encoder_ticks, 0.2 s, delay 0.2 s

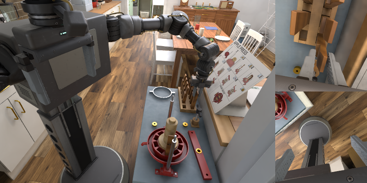R joints 143 31 -89 125 -84 53 -172, 341 -183 1316, 0 0 -100, 0 -100 0, 110. L joints 94 57 -121 81 -63 7 48, 509 524 899, 0 0 -100, 91 40 0, 22. Torso joints 800. Base. Camera 607 -345 1502, -42 68 -60, 85 53 1
3678,2396,1032,3474,1091,2655,92,110,3119,2698,670,2966,1333,2122,2599,22,800,0,0,2048

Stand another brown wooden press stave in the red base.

3678,2396,1032,3473,1091,2655,92,110,3118,2697,670,2965,1333,2122,2599,0,800,0,0,2048
